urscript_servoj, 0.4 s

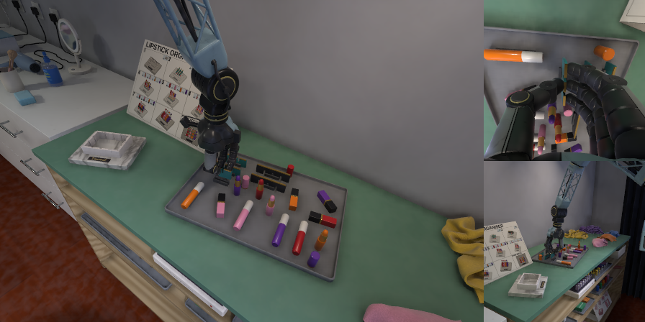R joints 8 51 -6 105 19 20 -34, 717 -136 70, 10 1 -99, 99 9 10, 0, tips 0 -12 176, 30 11 178, 0 11 178, -30 11 178. Torso joints 641. Camera 224 -422 581, 70 30 -65, 45 -89 8
servoj([0.1321, 0.8829, -0.1081, 1.8303, 0.3285, 0.3514, -0.5959])
rq_move(255)
set_thumb([0.000, -0.012, 0.176])
set_index([0.030, 0.011, 0.178])
set_middle([0.000, 0.011, 0.178])
set_ring([-0.030, 0.011, 0.178])
set_torso([0.641])

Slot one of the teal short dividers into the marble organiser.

servoj([0.0427, 0.8127, -0.0586, 1.8933, 0.2035, 0.3759, -0.7067])
set_thumb([0.000, -0.003, 0.172])
set_index([0.030, 0.006, 0.176])
set_middle([0.000, 0.006, 0.176])
set_ring([-0.030, 0.007, 0.176])
